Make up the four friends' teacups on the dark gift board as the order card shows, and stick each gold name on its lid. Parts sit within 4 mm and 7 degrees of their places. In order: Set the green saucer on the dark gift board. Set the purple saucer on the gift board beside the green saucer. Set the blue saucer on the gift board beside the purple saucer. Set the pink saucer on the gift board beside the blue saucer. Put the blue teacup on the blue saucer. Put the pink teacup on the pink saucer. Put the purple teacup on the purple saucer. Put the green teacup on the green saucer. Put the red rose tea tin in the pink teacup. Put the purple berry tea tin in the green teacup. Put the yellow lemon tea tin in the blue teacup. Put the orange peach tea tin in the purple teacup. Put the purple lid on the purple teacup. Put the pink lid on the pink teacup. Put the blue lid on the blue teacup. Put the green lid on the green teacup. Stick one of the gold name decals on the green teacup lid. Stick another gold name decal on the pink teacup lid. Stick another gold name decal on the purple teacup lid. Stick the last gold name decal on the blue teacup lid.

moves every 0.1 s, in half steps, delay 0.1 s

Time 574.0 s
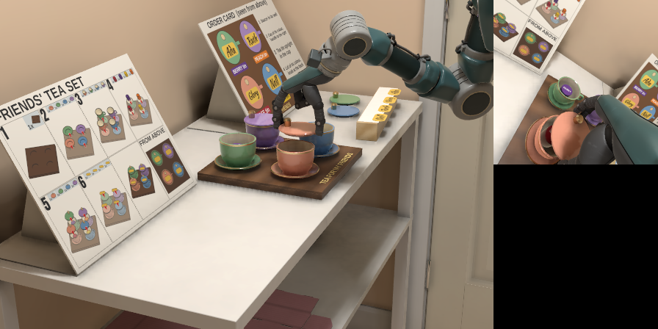C522 R523641640500600499418501557079t515502625i524596625m506596625r490542557l478541552e612629658

R494516489502494501500
R493526486500492500500
R492532484500492500500
R494530489
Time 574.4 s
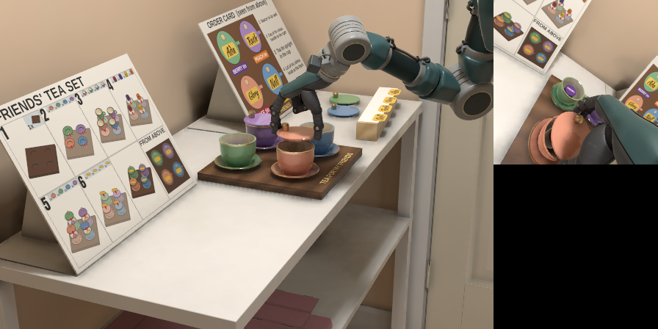C522 R522645638500600500416500554079t515502625i524596625m506596625r490542557l478541552e613629657

R499526493t500506500i499498500m501496500
Rt500502500i500499500m500498500
Rt500499500i500501500m500501500
R501496498t500499500i500502500
